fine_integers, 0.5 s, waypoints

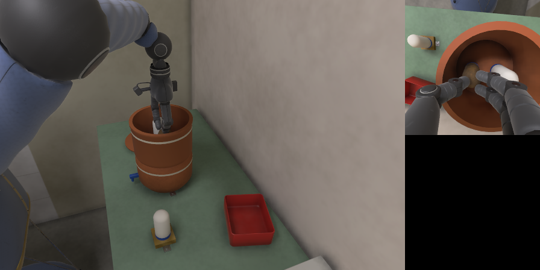R 662 13 269, -1 0 -100, 1 100 0, 11, tips 0 -17 176, 15 16 178, -15 16 178. Base. Camera 477 -759 761, 32 76 -56, 92 -38 1
66161,1337,26909,-175,-31351,-40,1062,0,-1712,17635,1517,1600,17806,-1517,1600,17763,0,0,0

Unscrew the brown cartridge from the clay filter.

66261,1254,26210,14761,-27696,-79,1237,0,-1780,17719,1517,1625,17815,-1517,1679,17861,3,3,-1
